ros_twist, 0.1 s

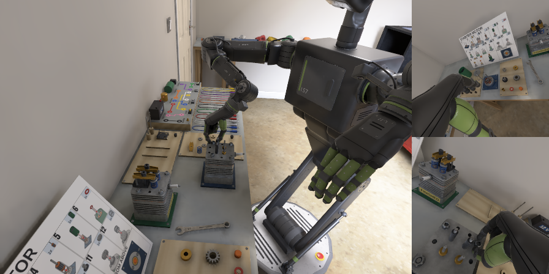R 425 -121 131, 9 14 -99, 88 -48 1, 5, tips 15 34 124, 15 63 125, 7 45 63, -10 42 56, -22 42 51. L 405 345 339, 0 0 -100, -100 0 0, 96, tips 15 12 123, 21 -106 124, 4 -106 125, -13 -107 122, -28 -104 102. Base. Camera 780 530 652, -36 -74 -56, -90 43 2

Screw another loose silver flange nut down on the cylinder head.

right_twist: {linear: {x: 0.000, y: 0.000, z: 0.000}, angular: {x: 0.02, y: -0.01, z: 1.86}}
right_gripper: {position: 0.005}
right_thumb: {thumb_x: 0.000, thumb_y: 0.000, thumb_z: 0.000}
right_index: {index_x: 0.000, index_y: 0.000, index_z: 0.000}
right_middle: {middle_x: 0.000, middle_y: 0.000, middle_z: 0.000}
right_ring: {ring_x: 0.000, ring_y: 0.000, ring_z: 0.000}
right_little: {little_x: 0.000, little_y: 0.000, little_z: 0.000}
left_twist: {linear: {x: -0.001, y: -0.003, z: 0.001}, angular: {x: 0.00, y: 0.00, z: 0.00}}
left_gripper: {position: 0.096}
left_thumb: {thumb_x: 0.000, thumb_y: 0.000, thumb_z: 0.000}
left_index: {index_x: 0.000, index_y: 0.000, index_z: 0.000}
left_middle: {middle_x: 0.000, middle_y: 0.000, middle_z: 0.000}
left_ring: {ring_x: 0.000, ring_y: 0.000, ring_z: 0.000}
left_little: {little_x: 0.000, little_y: 0.000, little_z: 0.000}
cmd_vel: {linear: {x: 0.000, y: 0.000}, angular: {z: 0.00}}
